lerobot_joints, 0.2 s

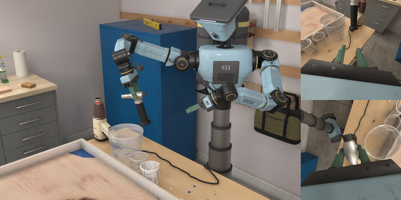R joints -8 110 7 95 -50 83 -72, 371 -461 304, 4 34 -94, 98 -22 -4, 41. L joints 61 1 -57 82 -93 63 -47, 423 -202 250, -14 -86 -50, -95 25 -16, 31. Torso joints 416. Camera 2045 -242 889, -94 -9 -34, -8 100 -2
{"right_j1.pos": -8.2, "right_j2.pos": 110.0, "right_j3.pos": 7.4, "right_j4.pos": 94.7, "right_j5.pos": -50.4, "right_j6.pos": 83.0, "right_j7.pos": -71.9, "right_grip.pos": 37, "left_j1.pos": 61.2, "left_j2.pos": 1.1, "left_j3.pos": -57.4, "left_j4.pos": 82.1, "left_j5.pos": -92.7, "left_j6.pos": 62.5, "left_j7.pos": -46.5, "left_grip.pos": 29, "t1.pos": 416.4}

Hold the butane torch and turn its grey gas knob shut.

{"right_j1.pos": -1.0, "right_j2.pos": 109.4, "right_j3.pos": 2.6, "right_j4.pos": 89.9, "right_j5.pos": -53.4, "right_j6.pos": 88.8, "right_j7.pos": -71.2, "right_grip.pos": 1, "left_j1.pos": 62.2, "left_j2.pos": 0.5, "left_j3.pos": -56.9, "left_j4.pos": 79.5, "left_j5.pos": -89.3, "left_j6.pos": 65.9, "left_j7.pos": -43.8, "left_grip.pos": 29, "t1.pos": 416.4}
